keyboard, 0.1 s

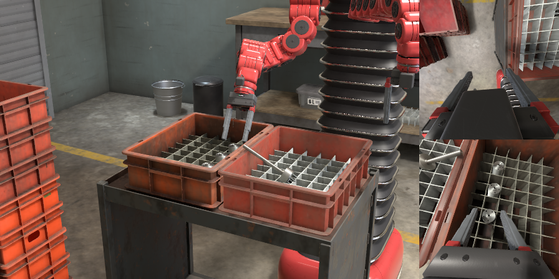R 64 594 1570, -23 81 -55, -93 -1 38, 54. L 494 476 1354, 0 100 0, -87 0 49, 80. Camera 1493, -1 36 93, 100 2 0

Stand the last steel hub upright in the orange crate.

R> d1 r18 w1
